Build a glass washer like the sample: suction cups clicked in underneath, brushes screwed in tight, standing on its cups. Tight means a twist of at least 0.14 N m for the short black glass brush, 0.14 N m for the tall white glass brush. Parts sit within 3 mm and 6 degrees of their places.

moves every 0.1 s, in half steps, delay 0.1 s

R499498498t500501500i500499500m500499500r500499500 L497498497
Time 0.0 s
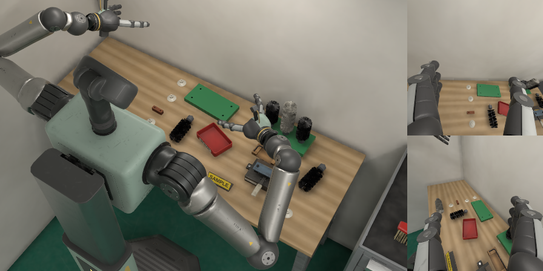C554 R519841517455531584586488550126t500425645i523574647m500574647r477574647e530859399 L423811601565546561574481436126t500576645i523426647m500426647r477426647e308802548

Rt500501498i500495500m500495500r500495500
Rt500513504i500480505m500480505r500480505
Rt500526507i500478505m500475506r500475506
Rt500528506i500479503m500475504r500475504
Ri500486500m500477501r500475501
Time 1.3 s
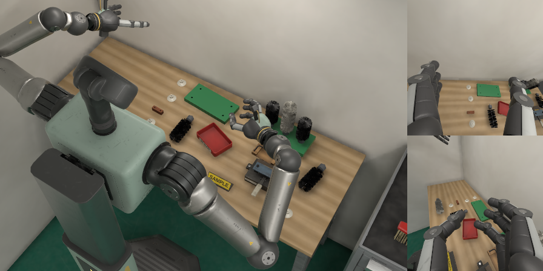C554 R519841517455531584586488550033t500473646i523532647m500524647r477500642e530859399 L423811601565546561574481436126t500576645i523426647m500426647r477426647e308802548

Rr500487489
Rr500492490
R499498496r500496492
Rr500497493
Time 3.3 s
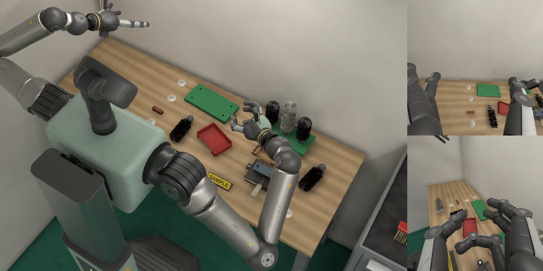C554 R520843515456531584586489550030t500475645i523531646m500523647r477478597e529858395 L423811601565546560574481436126t500576645i523398629m500426647r477398629e308802548

R549570434491506502500e462492441
R552578428491506502500e470472432
R552578428490508500500e475470438
R551576430487508500500
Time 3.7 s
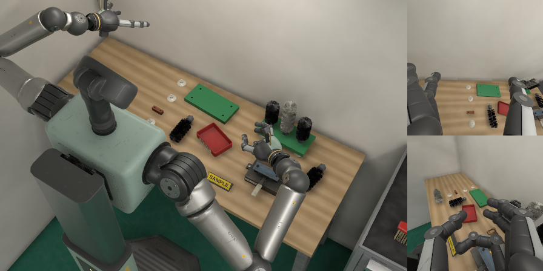C554 R530857502459535584588493546029t500475645i523531646m500523647r477478597e522854381 L423811601565546560574481435126t500576645i523398629m500426647r477398629e308802548

R551574430487508500500
R551574430487510500500e485472463
R551578430486510499500e495456460
R551578430485508497500
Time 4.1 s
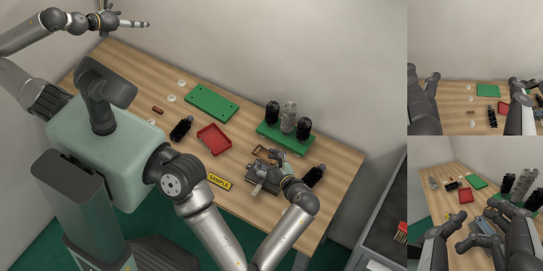C554 R542874487464543583591497541029t500475645i523531646m500523647r477478597e517850372 L423811601565546560574481436126t500576645i523398629m500426647r477398629e307802548

R549576431485508497500
R549576431483508496500
R549576434482508494500
R550578435479508494500
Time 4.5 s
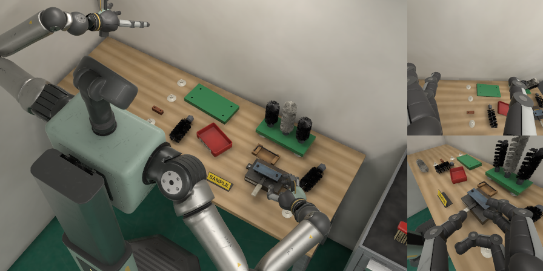C554 R553892472470552580594499535029t500475645i523531646m500523647r477478597e518843367 L423811601565546561574481436126t500576645i523398629m500426647r477398629e308802548

R545576442481508495500
R531560459486504496500
R519540479
R508520491497502497500
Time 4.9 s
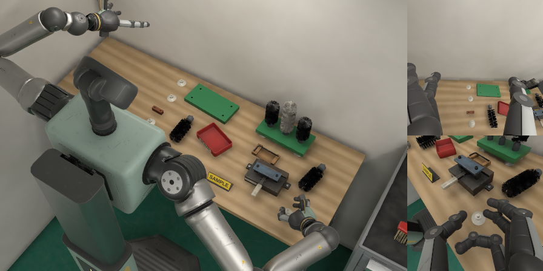C554 R563908459476563574595500531029t500475645i523531646m500523647r477478597e521840367 L423811601565546561574481436126t500576645i523398629m500426647r477398629e307802548

R500504497
hold
hold
hold
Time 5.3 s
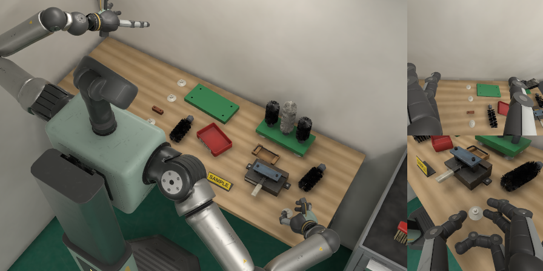C554 R564911458477564573595500530029t500475645i523531646m500523647r477478597e521841368 L423811601565546561574481436126t500576645i523398629m500426647r477398629e308802548

hold
R498498501
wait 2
R498500501
R496512508
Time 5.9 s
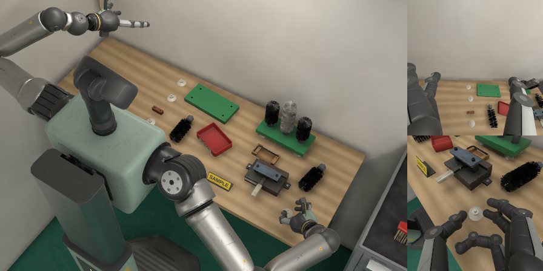C554 R564911459477564573595500530029t500475645i523531646m500523647r477478597e521841368 L423811601565546561574481436126t500576645i523398629m500426647r477398629e307802548

R494524515
R492530519
R493532516498498501500
R495526509
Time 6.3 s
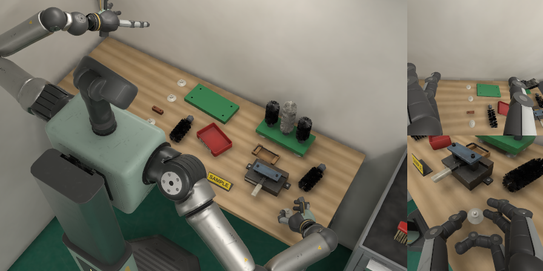C554 R564915462477564573595500530029t500475645i523531646m500523647r477478597e522843370 L423811601565546561574481436126t500576645i523398629m500426647r477398629e307802548

R498516501500500500500
hold
hold
hold
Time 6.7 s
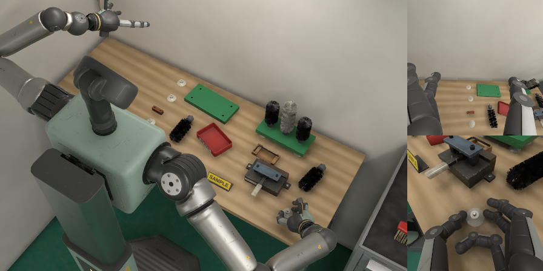C554 R563919463476564573595500531029t500475645i523531646m500523647r477478597e523844372 L423811601565546561574481436126t500576645i523398629m500426647r477398629e308802548

hold
Rt500509500m500493500
Rt500510500m500487496
Rm500487496
Rm500487495
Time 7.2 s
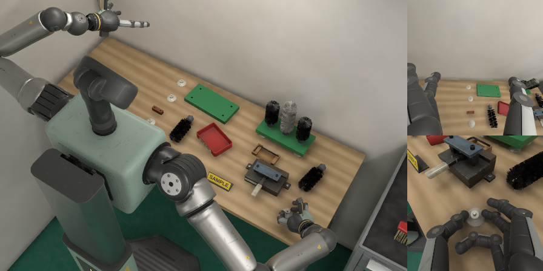C554 R563919463476564573595500531019t500481645i523531646m500517646r477478597e523844372 L423811601565546561574481436126t500576645i523398629m500426647r477398629e307802548

Rt500504499m500488495
Rt500507498m500488494
Rt500509497m500488494
Rt500512495
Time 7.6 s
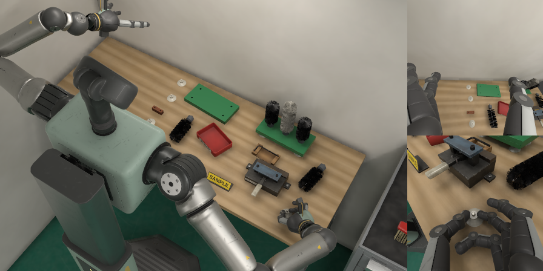C554 R563919463476564573595500531011t500482646i523531646m500511644r477478597e523844372 L423811601565546561574481436126t500576645i523398629m500426647r477398629e307802548

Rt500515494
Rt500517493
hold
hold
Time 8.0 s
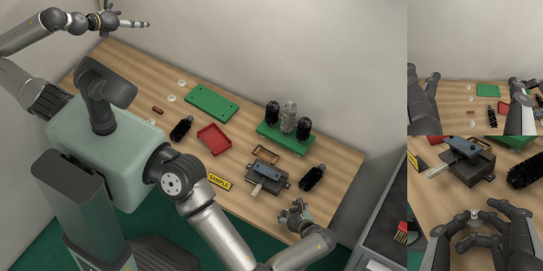C554 R563919463476564573595500531010t500485645i523531646m500512644r477478597e523844372 L423811601565546561574481436126t500576645i523398629m500426647r477398629e307802548

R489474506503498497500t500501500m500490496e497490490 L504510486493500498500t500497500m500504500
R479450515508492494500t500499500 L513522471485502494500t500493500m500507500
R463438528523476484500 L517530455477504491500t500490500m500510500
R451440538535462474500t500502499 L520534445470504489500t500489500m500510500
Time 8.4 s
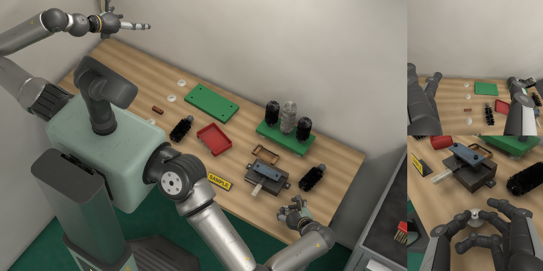C554 R561914465476563574594497533011t500483646i523531646m500512644r477478597e522843370 L425814598566548558573476436125t500572645i523398629m500430647r477398629e307800548

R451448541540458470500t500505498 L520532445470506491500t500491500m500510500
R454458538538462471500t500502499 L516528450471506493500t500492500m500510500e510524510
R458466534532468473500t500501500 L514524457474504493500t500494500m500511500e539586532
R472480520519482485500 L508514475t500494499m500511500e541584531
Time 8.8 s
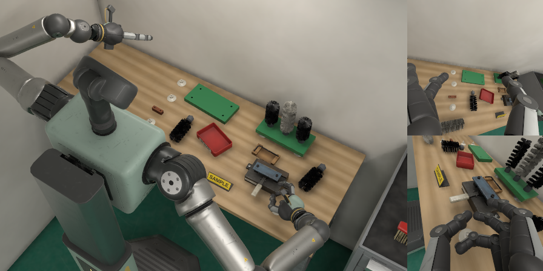C554 R551903473465548580578467553000t500486644i523531646m500504640r477478597e521842369 L429821586571555544569457441100t500561646i523398629m500443647r477398629e308804549

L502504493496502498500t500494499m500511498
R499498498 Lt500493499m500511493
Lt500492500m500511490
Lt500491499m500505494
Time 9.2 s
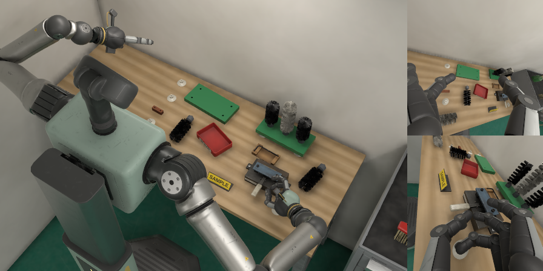C554 R547900476462544581571458556000t500486645i523531646m500503640r477478597e522842369 L431823583573556539567452444079t500554645i523398629m500457644r477398629e313815553

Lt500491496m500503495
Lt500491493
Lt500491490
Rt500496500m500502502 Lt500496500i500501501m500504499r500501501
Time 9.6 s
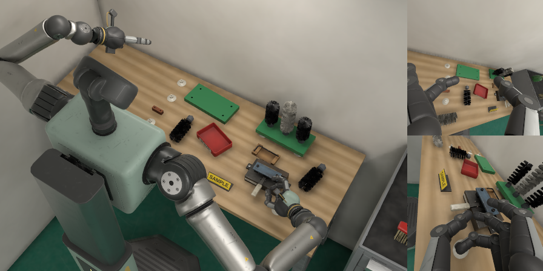C554 R548901476462544581571458556000t500486645i523531646m500503640r477478597e522842370 L431823583573556539567452443062t500544642i523398629m500464636r477398629e313815553

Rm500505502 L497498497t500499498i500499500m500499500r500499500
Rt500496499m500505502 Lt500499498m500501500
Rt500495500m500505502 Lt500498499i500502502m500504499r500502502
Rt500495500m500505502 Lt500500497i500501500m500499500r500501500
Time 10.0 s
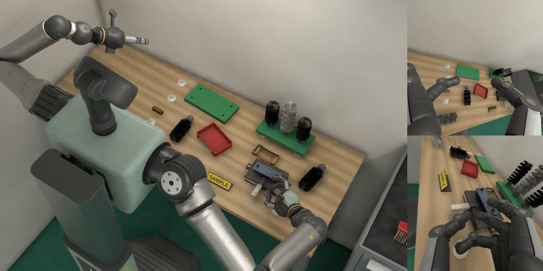C554 R548900476462544581571458556007t500483645i523531646m500507642r477478597e522842369 L431823583573556539567452443055t500538637i523397629m500465636r477397629e313815553

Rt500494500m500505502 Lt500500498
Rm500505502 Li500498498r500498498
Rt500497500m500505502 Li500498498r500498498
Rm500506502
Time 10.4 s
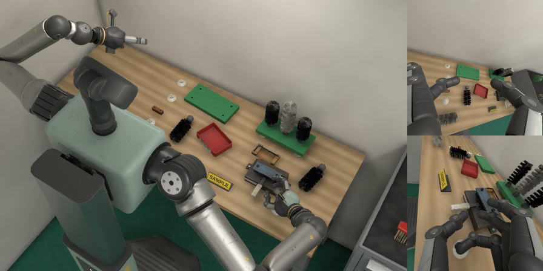C554 R548901476462544581571458556018t500477645i523531646m500513644r477478597e522842369 L431823583573556539567452443055t500537635i523401632m500465636r477401632e313815553

Rm500505501
Rm500505501
Rm500505501 Li500497498r500497498
Rm500504501
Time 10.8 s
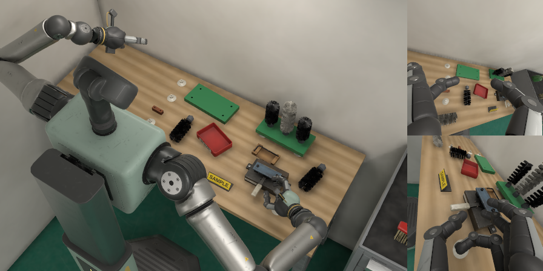C554 R548901476462544581571458556025t500476645i523531646m500519646r477478597e522842369 L431823583573556539567452443055t500537634i523402633m500465636r477402633e313815553

R500500497 Li500496496r500496496
R509506482489504506500
R522516464477510516500 Li500498498r500498498
R535526448462518526500
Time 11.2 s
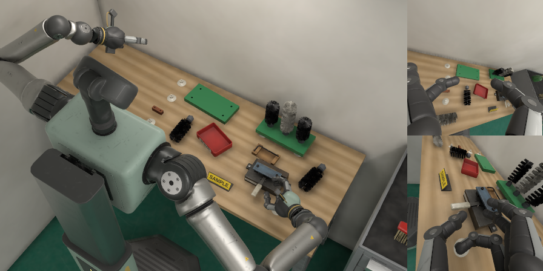C554 R548901475462546580573461557029t500476645i523531646m500522647r477478597e522842369 L431823583573556539567452443055t500537635i523398630m500464636r477398630e313815553

R540532441451522532500
R530530455458520527500
R515526480471514516500
R503514495487506506500
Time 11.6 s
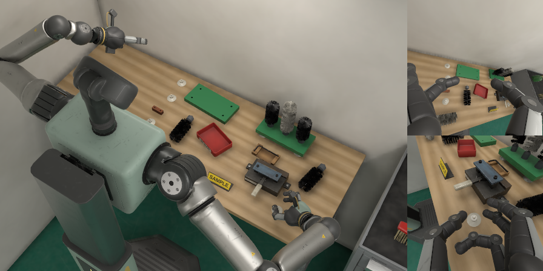C554 R556908464462561569585494552029t500476645i523531646m500522647r477478597e528836371 L431823583573556539567452443055t500537635i523397629m500464636r477397629e313815553

R499502498496502501500
hold
hold
R494514505
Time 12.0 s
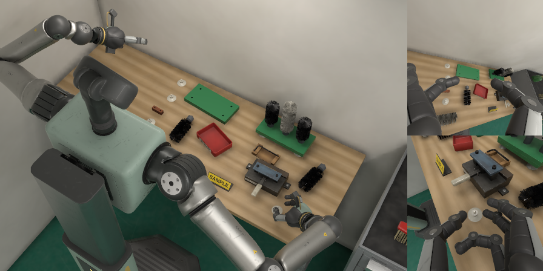C554 R557910463462564567587500549029t500476645i523531646m500522647r477478597e529836372 L431823583573556539567452443055t500537635i523397629m500464636r477397629e313815553

R489528512
R487534513
R487534513
R491526508
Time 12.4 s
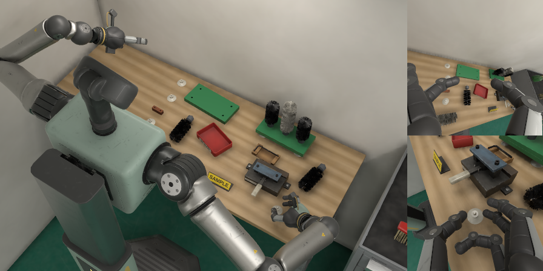C554 R555915465462564567587500550029t500476645i523531646m500522647r477478597e529839374 L431823583573556539567452443055t500537635i523397629m500464636r477397629e313815553

R496516501
hold
R499500498
hold
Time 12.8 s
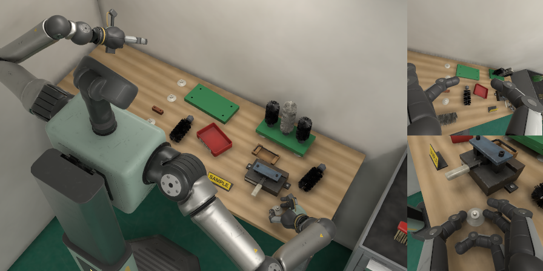C554 R554920466462564567587500549029t500476645i523531646m500522647r477478597e529841375 L431823583573556539567452443055t500537635i523397629m500464636r477397629e313815553

hold
Rt500510500m500490499
Rm500487496
Rm500487496
Rm500488495
Rt500506500m500488495
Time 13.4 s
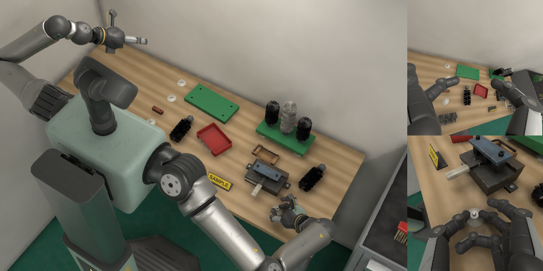C554 R554920466462564567587500549013t500482645i523531646m500513645r477478597e529841375 L431823583573556539567452443055t500537635i523397629m500464636r477397629e313815553

Rt500509499m500488495
Rt500512498
Rt500514496
Rt500516493
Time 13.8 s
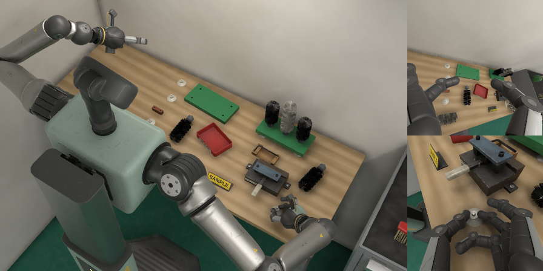C554 R554919466462564567587500549011t500483647i523531646m500512644r477478597e529841375 L431823583573556539567452443055t500537635i523397629m500464636r477397629e313815553

Rt500516492
hold
hold
R494476505502498499500t500498500 L511508491493500498500
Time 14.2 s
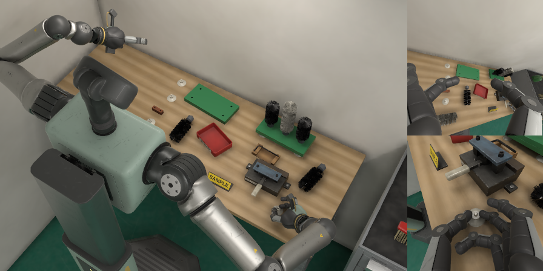C554 R554919466462564567587500549010t500487645i523531646m500515645r477478597e529841375 L431823583573556539567452443055t500537635i523397629m500464636r477397629e313815553

R486450514507494496500t500496500m500490497 L524520482486500496500
R479436528525480487500t500495500 L538530477479502494500
R469436538545468476500t500499499 L547538472472502492500
R464438545556462470500t500505498 L550542469467504491500
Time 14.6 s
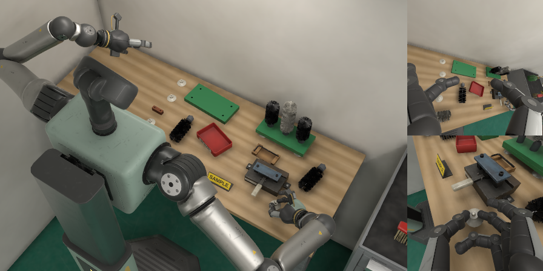C554 R552911469460560569583491555012t500481646i523531646m500511644r477478597e528839373 L436827580575557534566445448055t500537635i523397629m500464636r477397629e317817556

R463444549557462469500t500508498 L548540471466504494500
R461450553559462467500e516500516 L547540469466506494500
R458456556560462466500 L548540471466506494500
R456460557560464463500t500505499 L548540471466508497500
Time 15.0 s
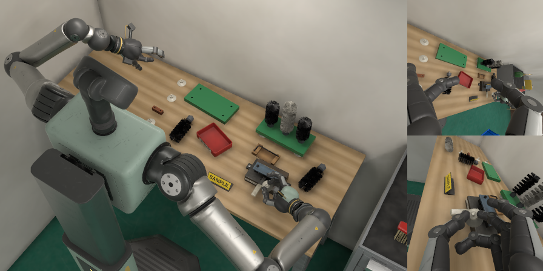C554 R544898481451539578558449563012t500482645i523531646m500511644r477478597e529840374 L447836574579559517561430462055t500537635i523397629m500464636r477397629e327827560

R457464558561466460500t500505499m500493497 L548538471467508498500
R454470561561468460500m500492497 L548540471467510501500e545524514
R454474561561468460500t500506499 L548538471468510503500e544516516
R453476562562468459500t500507499 L548538471468510503500
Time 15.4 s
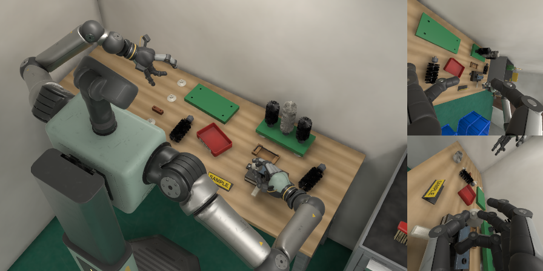C554 R534891494439520576523412542012t500482646i523531646m500511644r477478597e534841382 L458845567580560496558422477055t500537635i523397629m500464636r477397629e337835563

R452478565562470459500t500508498m500492497 L548538471470512504500
R451482566562472459500 L550538472472514507500e559510519
R451486566562472459500 L550538472475514510500e559498521
R448488569562472459500 L548538471476512512500e560492523
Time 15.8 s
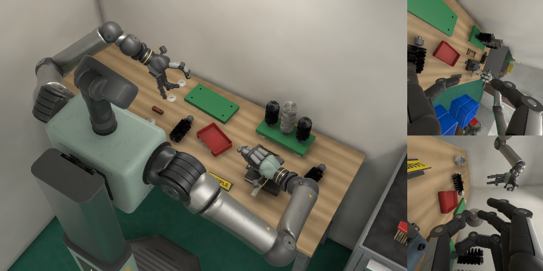C554 R523886508426507567489401498011t500483646i523531646m500511645r477478597e541845397 L470854560576560475560420491055t500537635i523397629m500464636r477397629e349839566

R446488570562472459500 L548540471477512513500e566492521
R446488570561474460500 L548540471481514515500e575484521
R448486572559474462500 L550538469483514517500e581480519
R444484574559474462500 L550540469486512517500e581478516
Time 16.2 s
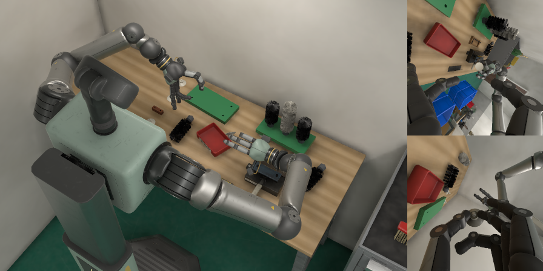C554 R512884523414503552467420449011t500483646i523531646m500511645r477478597e547846418 L481863554566561457567426497055t500537635i523397629m500464636r477397629e363837571

R444482574556474464500 L547540469490510516500e579482511
R455484558542480473500 L535532474495506509500e558494501
R471486537526488481500 L522520479498502504500
R484490516512496490500 L508508488
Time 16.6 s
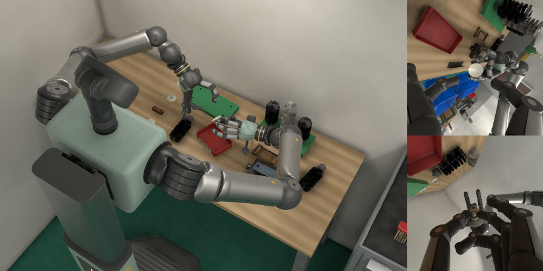C554 R501881538407507537464456418011t500483646i523531646m500511645r477478597e549842440 L491872548556564447575433498055t500537635i523397629m500464636r477397629e378834573

R491494502 L501502494
R497498497500500500500
hold
hold
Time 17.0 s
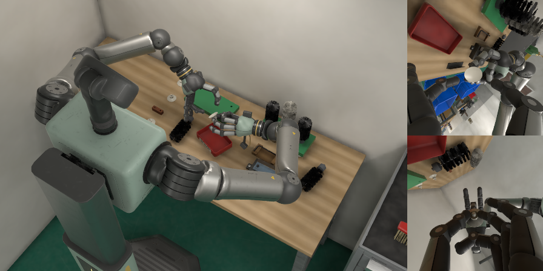C554 R499880540407509535464462415011t500483646i523531646m500511645r477478597e549841443 L492873546555564447575434498055t500537635i523397629m500464636r477397629e380835573

hold
hold
L495496497
R496496498 L495496497
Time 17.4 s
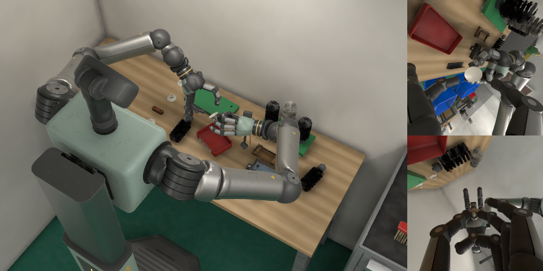C554 R499880540407509535464462415011t500483646i523531646m500511645r477478597e549841443 L492873546555564447575434498055t500537635i523397629m500464636r477397629e380835573

hold
hold
hold
L505512488504500505500t500497496m500501498
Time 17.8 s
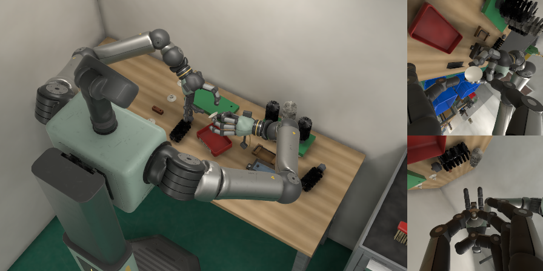C554 R499880540407509535464462415011t500483646i523531646m500511645r477478597e549841443 L492873546555564447575434498055t500537635i523397629m500464636r477397629e380835573

L511524478506502508500t500497499i500501501m500504499r500501501
L513524479t500499498i500500501m500501498r500500501
L513516484t500499500m500501500
L507510489t500498500i500503502m500504499r500503502
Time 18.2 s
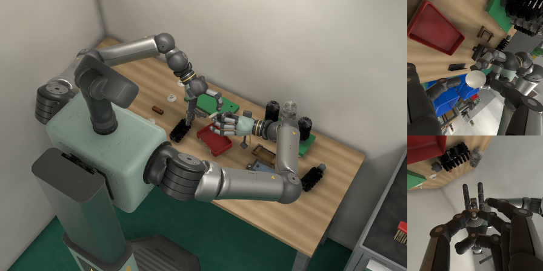C554 R499880540407509535464462415011t500483646i523531646m500511645r477478597e549841443 L495877543553567448577437496051t500535632i523397629m500467634r477397629e384835572

L501504494t500500499i500501500m500499500r500501500
L497500497t500499500i500499499m500503498r500499499
Lt500501498i500496496m500499498r500496496
Lt500499499i500496496m500501499r500496496
Lt500501499i500497498m500498499r500497498
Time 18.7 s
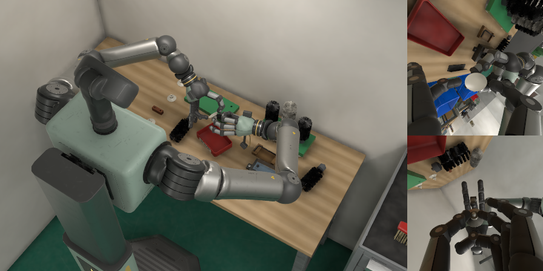C554 R499880540407509535464462415011t500483646i523531646m500511645r477478597e549841443 L495878542553567448577436496048t500534631i523402633m500469632r477402633e385836572

Lt500499498i500496496m500500498r500496496
Lt500496498m500504498
L499500498t500493499m500508499
Lt500490500m500510500
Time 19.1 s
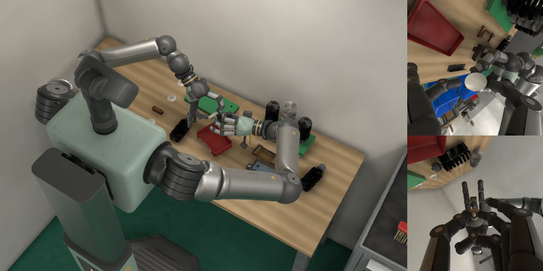C554 R499880540407509535464462415011t500483646i523531646m500511645r477478597e549841443 L495878542553567448577436496045t500532629i523399630m500470631r477399630e385836572

Lt500493500m500511500
Lt500499500m500505500
Lt500500499i500500501m500502498r500500501
Lt500497498i500502502m500505497r500502502
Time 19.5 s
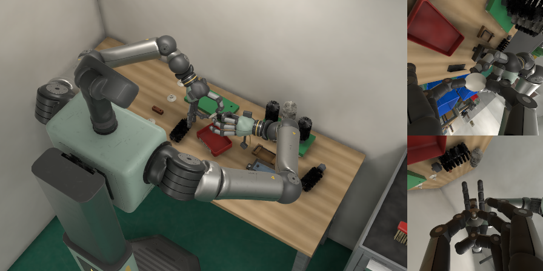C554 R499880540407509535464462415011t500483646i523531646m500512645r477478597e549841443 L496879542553567448577436496034t500528630i523398629m500476632r477398629e385836572

Li500505504r500505504
Lt500496499i500506505r500506505
Li500506505r500506505
Li500506504r500506504
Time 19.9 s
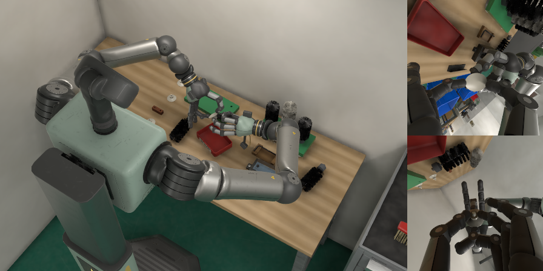C554 R499880540407509535464462415011t500483646i523531646m500512645r477478597e549841443 L496878542553567448577436496032t500527629i523402633m500477630r477402633e385836572

Li500507505m500505499r500507505
Rt500496499m500502499 Lt500495498i500507504m500506498r500507504
Rt500497499 Li500506504r500506504
Rt500497499m500502499 Lt500494498i500506504m500507498r500506504
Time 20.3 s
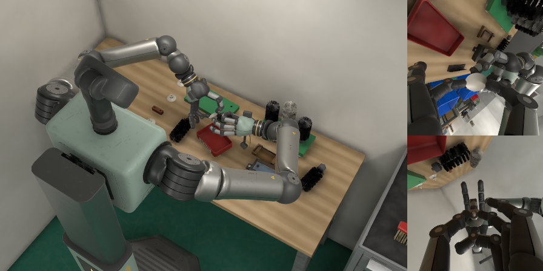C554 R499880540407509535464462415014t500481646i523531646m500513644r477478597e549841443 L496878542553567448577436496031t500527629i523410639m500478630r477410639e385836572

Rt500497499m500502499 Lt500494498i500506503m500508498r500506503
Rt500497499m500502499 Li500507504r500507504
Rt500496499m500502499 Li500507503m500508497r500507503
Rt500493500m500504500
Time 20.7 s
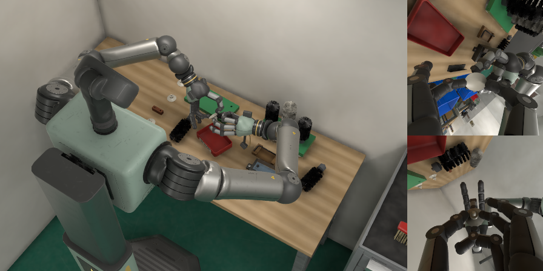C554 R499880540407509535464462415019t500478645i523531646m500515643r477478597e549841443 L496879541553567448577436496031t500526629i523418643m500478631r477418643e385836572

Rt500493501m500505502
Rt500496501m500505502
Rt500499500m500505501
Rt500501500m500504501
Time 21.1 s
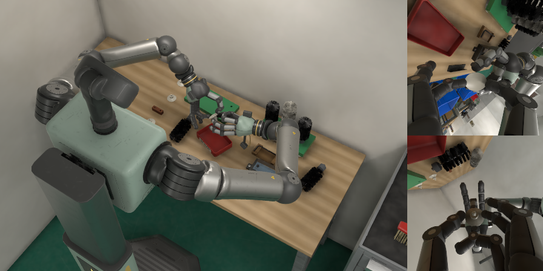C554 R499880540407509535464462415030t500472645i523531646m500520644r477478597e549841443 L496879541553567448577436496031t500526629i523422644m500478631r477422644e385836572

Rm500503501
hold
R500500497m500502502 L496496501t500493497m500510496
R508502491 L486490517503502500500t500489495i500498500m500516492r500498500
R519500485m500501501 L473488540507506502500t500488494m500518491e491464518
